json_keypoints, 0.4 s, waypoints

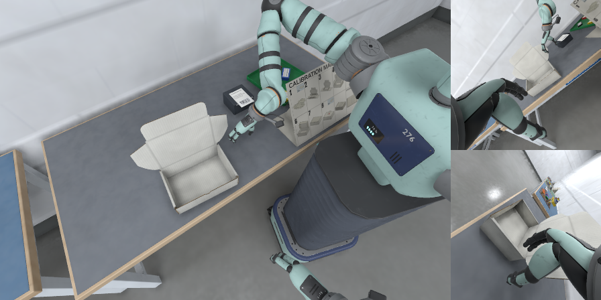R 404 -252 167, 3 -17 -98, 98 19 0, 58, tips 13 4 105, 18 75 106, 4 75 105. L 437 218 262, 12 -23 -97, -46 85 -26, 68, tips 13 1 104, 17 -79 105, 3 -79 105. Base. Camera 562 214 842, -10 -53 -84, -96 26 -5
{"right": {"points": [400.5, -232.0, 285.5, 365.9, -259.9, 167.4, 442.8, -245.0, 167.3], "thumb": [12.6, 3.7, 104.9], "index": [17.8, 74.6, 105.7], "middle": [3.6, 74.7, 105.3]}, "left": {"points": [422.6, 244.6, 378.0, 417.0, 255.0, 250.7, 457.3, 180.1, 273.3], "thumb": [12.7, 1.4, 104.4], "index": [17.4, -79.1, 105.2], "middle": [3.3, -79.3, 105.0]}, "base": [0.0, 0.0, 0.000]}

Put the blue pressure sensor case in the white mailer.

{"right": {"points": [349.8, -359.7, 272.2, 310.2, -373.4, 153.2, 387.8, -379.7, 153.6], "thumb": [12.7, 4.5, 104.9], "index": [17.8, 74.7, 105.7], "middle": [3.6, 74.9, 105.3]}, "left": {"points": [421.8, 243.7, 378.5, 416.3, 254.2, 251.2, 456.6, 179.1, 273.8], "thumb": [12.7, 1.3, 104.5], "index": [17.4, -80.1, 105.1], "middle": [3.3, -80.1, 105.0]}, "base": [0.0, -0.1, 0.000]}
